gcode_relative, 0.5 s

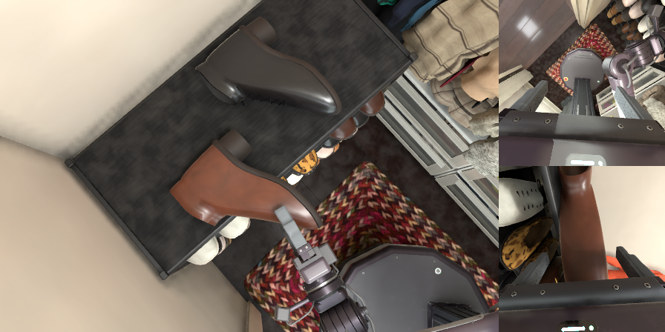R 455 -303 975, 55 -83 -8, 5 -6 100, 110. L 295 36 1169, 0 0 -100, 0 -100 0, 110. Camera 508 -280 1912, 1 -12 -99, -100 -7 -1

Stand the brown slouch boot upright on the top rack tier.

T1 G91 G1 X18.2 Y-26.0 Z-2.3 A-0.1 B-0.4 C-0.3 S109.7
T2 G91 G1 X0.2 Y-0.4 Z0.0
